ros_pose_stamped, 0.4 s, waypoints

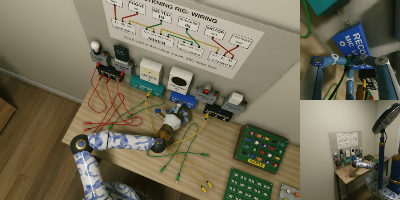R 670 -84 111, 95 -14 -29, 6 -81 58, 17, tips 0 -18 132, 14 7 131, -14 8 132. Base. Camera 199 -92 1282, 35 13 -93, 38 -92 1
pose: {position: {x: 0.6704, y: -0.0839, z: 0.1113}, orientation: {x: 0.779, y: 0.203, z: 0.546, w: 0.232}}
gripper: {position: 0.0171}
thumb: {thumb_x: 0.0000, thumb_y: -0.0178, thumb_z: 0.1324}
index: {index_x: 0.0135, index_y: 0.0072, index_z: 0.1312}
middle: {middle_x: -0.0143, middle_y: 0.0083, middle_z: 0.1320}
base: {forward: 0.0000, left: 0.0000, turn_left: 0.000}

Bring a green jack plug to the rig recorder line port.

pose: {position: {x: 0.6729, y: -0.0827, z: 0.1116}, orientation: {x: 0.778, y: 0.203, z: 0.547, w: 0.233}}
gripper: {position: 0.0169}
thumb: {thumb_x: 0.0000, thumb_y: -0.0156, thumb_z: 0.1324}
index: {index_x: 0.0131, index_y: 0.0075, index_z: 0.1325}
middle: {middle_x: -0.0134, middle_y: 0.0073, middle_z: 0.1330}
